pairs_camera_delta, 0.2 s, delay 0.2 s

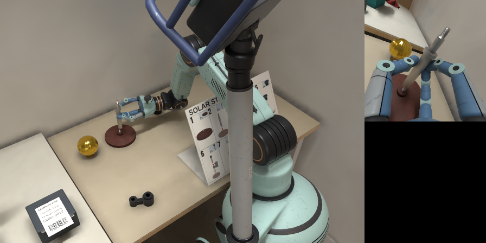R -254 -34 1373, -94 25 -25, -35 -64 69, 10, tips 0 -21 146, 5 6 142, -8 6 142. Base. Camera 1020, 2 -74 -67

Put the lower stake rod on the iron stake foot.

position x=-2 y=+3 z=+2 rotation rx=+0.8 ry=-0.1 rz=+0.2 grip=-10 thumb thumb_x=+0 thumb_y=+22 thumb_z=-12 index index_x=+0 index_y=-15 index_z=-4 middle middle_x=+0 middle_y=-12 middle_z=-3
